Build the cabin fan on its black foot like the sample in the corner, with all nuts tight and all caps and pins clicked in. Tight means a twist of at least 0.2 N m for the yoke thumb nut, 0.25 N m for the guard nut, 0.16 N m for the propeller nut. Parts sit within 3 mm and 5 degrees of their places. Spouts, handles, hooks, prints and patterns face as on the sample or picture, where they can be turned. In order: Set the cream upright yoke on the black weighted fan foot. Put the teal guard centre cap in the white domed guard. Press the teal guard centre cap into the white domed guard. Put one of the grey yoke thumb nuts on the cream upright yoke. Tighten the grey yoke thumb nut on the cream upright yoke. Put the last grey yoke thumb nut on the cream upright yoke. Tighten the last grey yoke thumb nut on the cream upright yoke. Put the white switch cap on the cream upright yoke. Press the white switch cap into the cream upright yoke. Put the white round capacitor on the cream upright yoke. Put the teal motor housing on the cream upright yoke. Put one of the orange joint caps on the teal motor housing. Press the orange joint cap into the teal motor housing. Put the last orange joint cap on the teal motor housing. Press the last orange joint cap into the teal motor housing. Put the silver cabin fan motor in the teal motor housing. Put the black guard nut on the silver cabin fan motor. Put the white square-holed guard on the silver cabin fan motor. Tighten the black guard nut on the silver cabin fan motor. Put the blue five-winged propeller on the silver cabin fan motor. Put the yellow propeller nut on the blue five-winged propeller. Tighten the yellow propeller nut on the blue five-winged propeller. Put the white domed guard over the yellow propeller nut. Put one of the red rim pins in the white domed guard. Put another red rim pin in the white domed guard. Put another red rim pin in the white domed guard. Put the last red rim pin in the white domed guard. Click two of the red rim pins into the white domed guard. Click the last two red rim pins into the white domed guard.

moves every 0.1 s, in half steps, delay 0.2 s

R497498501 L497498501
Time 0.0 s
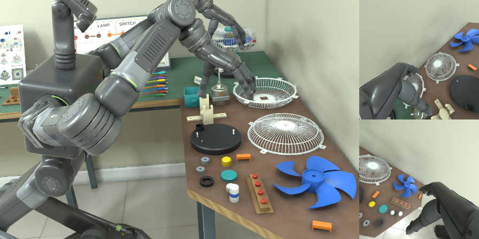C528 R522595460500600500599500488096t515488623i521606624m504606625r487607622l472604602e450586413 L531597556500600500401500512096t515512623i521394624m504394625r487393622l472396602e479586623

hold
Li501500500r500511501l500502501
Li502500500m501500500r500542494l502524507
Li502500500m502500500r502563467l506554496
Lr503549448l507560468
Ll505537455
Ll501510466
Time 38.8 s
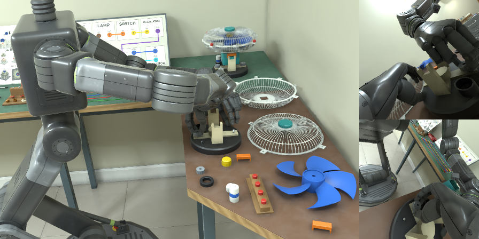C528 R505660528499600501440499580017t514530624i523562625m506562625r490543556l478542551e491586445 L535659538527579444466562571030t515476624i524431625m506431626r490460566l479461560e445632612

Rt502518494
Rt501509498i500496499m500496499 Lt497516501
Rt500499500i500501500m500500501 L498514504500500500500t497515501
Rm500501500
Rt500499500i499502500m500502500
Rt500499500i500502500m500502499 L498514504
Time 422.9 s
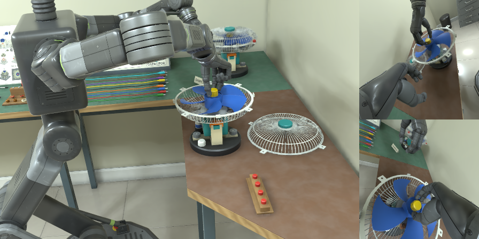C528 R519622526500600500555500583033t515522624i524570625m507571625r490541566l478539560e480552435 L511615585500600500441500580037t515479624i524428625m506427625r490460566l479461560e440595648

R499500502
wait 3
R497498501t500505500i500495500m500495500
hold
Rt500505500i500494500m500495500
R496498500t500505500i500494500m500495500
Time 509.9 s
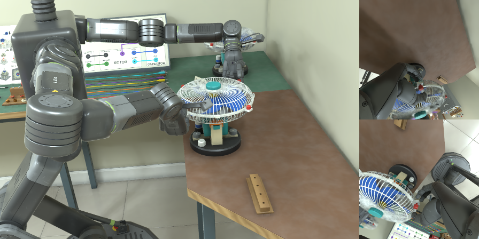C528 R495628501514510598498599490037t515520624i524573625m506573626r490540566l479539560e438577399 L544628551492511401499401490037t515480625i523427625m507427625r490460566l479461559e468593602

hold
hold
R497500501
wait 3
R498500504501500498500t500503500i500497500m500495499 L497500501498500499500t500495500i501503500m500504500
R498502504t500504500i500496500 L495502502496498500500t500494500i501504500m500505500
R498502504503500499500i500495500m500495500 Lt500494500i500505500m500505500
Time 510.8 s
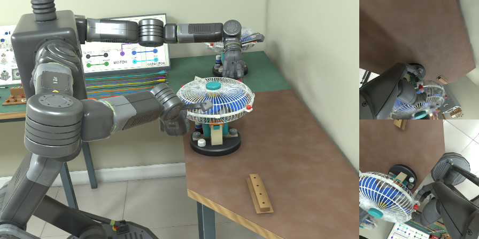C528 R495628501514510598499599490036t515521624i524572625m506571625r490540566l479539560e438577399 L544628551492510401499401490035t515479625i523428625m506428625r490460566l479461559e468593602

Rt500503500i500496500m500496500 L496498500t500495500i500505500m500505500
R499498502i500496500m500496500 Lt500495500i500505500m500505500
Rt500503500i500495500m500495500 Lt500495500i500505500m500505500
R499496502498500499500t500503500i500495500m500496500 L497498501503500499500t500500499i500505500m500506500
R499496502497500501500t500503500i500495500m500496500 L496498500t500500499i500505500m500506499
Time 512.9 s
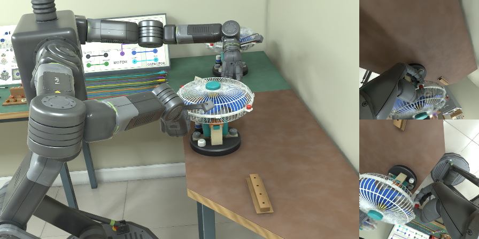C528 R495629501514512598497599489009t516533623i526557624m506558624r490541557l479541552e439578400 L543629552493512401500401488009t515467623i524443625m507442625r490459558l479460552e467595605

R506496505501494498500t498517494i495491497m500491496 L494496504498496499500t503479493i497512496m501511496r500499499l500499499
R507496503t499514495i498492497m499492496r500501499 L493496506t504482494i498511496m501510496r499498499
Rt499512496i498493498m499492496r500502499 Lt502484495i498510496m499509496
Rt499511497i499494498 Lt501486495m499508496
Rt499510497i499495498m499493497 Lt501487496m500508497
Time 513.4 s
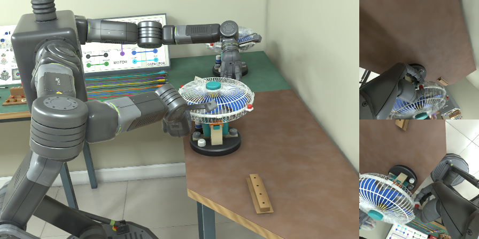C528 R496629500512511599498599489011t515532623i524558625m506558625r490542556l478542551e439578400 L543629553495512401499401488011t514468624i524442626m506442625r490457556l478459551e466596608

Rt499509497 Li499509497m500507497
Rt499507498i499496499m500495498 Lt501491498i499507498m500505498
Rt500502500i500498500m500498500 L497496501t500497499i500502499m500502499
R496496503t500499500i500501500m501500500 L497498501t500501500i499500500m499500500
Rt500499500m500501500 Li499499500m499499500
Rt500498500i500502500m500502499 Lt500502500i499499500m500498500
Rt500497500i500502500m500502499 Lt500502500i500498500m500498500
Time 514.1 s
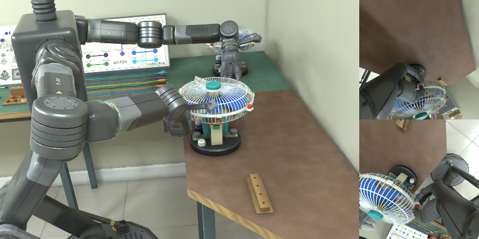C528 R496629500512511599498599489014t515531624i524560625m506560626r490543556l478542551e439578400 L543629553495511401499401489014t514470624i523441626m506441625r490457556l478458551e466596608

R499498502t500494500i500507500m500507500r500499501l500499501 Lt500505500i500493500m500493500r500501501l500501501
Rt500491501i500513500m500511501r500499502 Lt500510500i500487499m500486499r500501502
R498498499t500494501r500498506l501498505 L498498504t501507500m500489500r500500505l501502505
R497498492i500505500m500505500r500499504l501499504 L498498513i501494500r500501504l501501504
R495496482t500499500 L496496522r500501507
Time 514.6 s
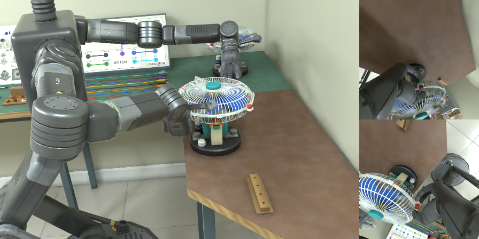C528 R496629501512511599498599489034t515522624i524572625m506571626r490541558l478540553e440578400 L543629553495511401499401489035t514479624i523429625m506428625r490458558l478460553e466596608

R497492463500496500500r500498503l501499503 L493492539500496500500l500500502
R503488446498490499500r500498503 L489486557500490500500r500501504e479502559
R512478433498480499500r500499503 L479478572500480500500r500500502l500500502
R520470425500474500500r500500502l500500502 L471472579500474500500r500500501
R520472430502474501500 L469474574500474500500l501500502
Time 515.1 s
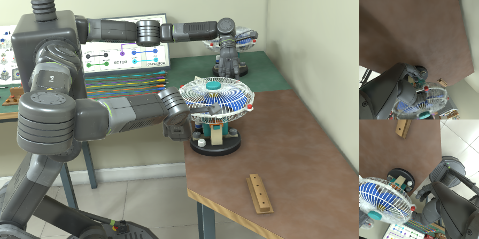C528 R497627489504512599499599488036t514522624i524573625m506573625r490539564l479539558e434575399 L542627564503512401500401488037t515479624i524427626m506427625r490460565l478461557e461597620

R516480439500476500500r500501501 L473482562500478500500
R512492457500482500500r500501501 L482490542498484499500
R508500475501490498500 L488500525498490499500l500500501
R502502492500496500500 L495502511
hold
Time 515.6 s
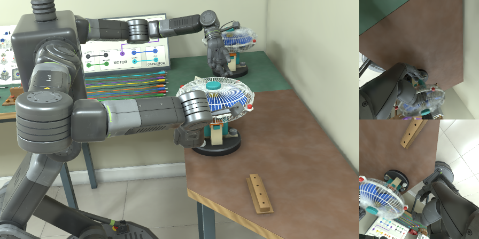C528 R500623475486511598501599489036t514521624i524573625m506573625r490540566l479539559e435575399 L537624578520511403502401489037t515479624i524427626m506427625r490460566l479461559e450600637

hold
L497498501500500500500
hold
hold
hold
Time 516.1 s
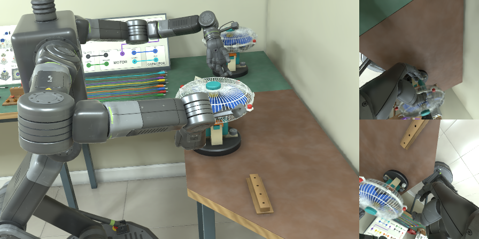C528 R500624475486511598501599489036t514521624i524573625m506573625r490540566l479539559e435575399 L537624579521511403502401489037t515479624i524427626m506427625r490460566l478461560e450600637

hold
hold
hold
hold
hold
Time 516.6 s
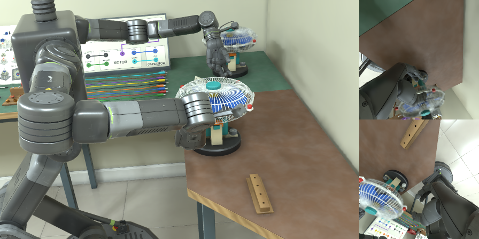C528 R500624475486511598501599489036t514521624i524573625m506573625r490540566l479539559e435575399 L537624579521511403502401489037t515479624i524427626m506427625r490460566l478461560e450600637

done
